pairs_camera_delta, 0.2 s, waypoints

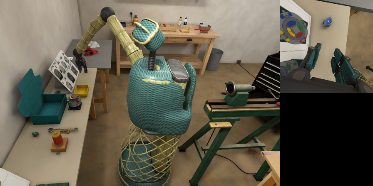R -594 -242 1815, -3 60 80, 100 9 -2, 42. Base. Camera 1054, 6 -79 -61

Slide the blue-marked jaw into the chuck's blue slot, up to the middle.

position x=-3 y=-28 z=+54 rotation rx=+0.0 ry=+5.1 rz=+4.0 | base forward=+0 left=+0 turn_left=+0.0
